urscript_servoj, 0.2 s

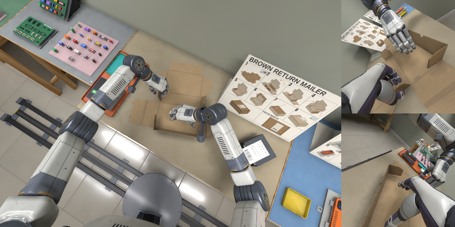R joints 37 25 -42 91 68 -77 -45, 521 -61 875, 0 0 -100, 11 99 0, 96, tips 15 -12 123, 21 102 125, 4 107 125, -12 107 122, -28 105 102. L joints 56 14 -44 52 75 -81 -71, 638 92 876, 0 4 -100, 2 100 4, 22, tips 15 -28 124, 21 -65 125, 4 -66 125, -13 -66 121, -28 -68 109. Torso joints 750. Base. Camera 303 -37 1645, 30 5 -95, 24 -97 2
servoj([0.6496, 0.4313, -0.7352, 1.5843, 1.1840, -1.3384, -0.7767]) # right
rq_move(0) # right
set_thumb([0.015, -0.012, 0.123]) # right
set_index([0.021, 0.102, 0.125]) # right
set_middle([0.004, 0.107, 0.125]) # right
set_ring([-0.012, 0.107, 0.122]) # right
set_little([-0.028, 0.105, 0.102]) # right
servoj([0.9695, 0.2489, -0.7644, 0.8994, 1.3077, -1.4103, -1.2390]) # left
rq_move(197) # left
set_thumb([0.015, -0.028, 0.124]) # left
set_index([0.021, -0.065, 0.125]) # left
set_middle([0.004, -0.066, 0.125]) # left
set_ring([-0.013, -0.066, 0.121]) # left
set_little([-0.028, -0.068, 0.109]) # left
set_torso([0.750])
set_base([0.000, 0.000, 0.0000])

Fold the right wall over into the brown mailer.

servoj([0.6494, 0.4318, -0.7354, 1.5853, 1.1841, -1.3382, -0.7761]) # right
rq_move(1) # right
set_index([0.021, 0.106, 0.124]) # right
set_middle([0.004, 0.107, 0.126]) # right
servoj([0.9594, 0.2358, -0.7663, 0.8717, 1.3010, -1.3882, -1.2619]) # left
rq_move(215) # left
set_thumb([0.015, -0.031, 0.124]) # left
set_index([0.021, -0.060, 0.125]) # left
set_middle([0.004, -0.061, 0.126]) # left
set_ring([-0.013, -0.061, 0.121]) # left
set_little([-0.027, -0.062, 0.109]) # left
set_base([0.000, 0.000, 0.0001])
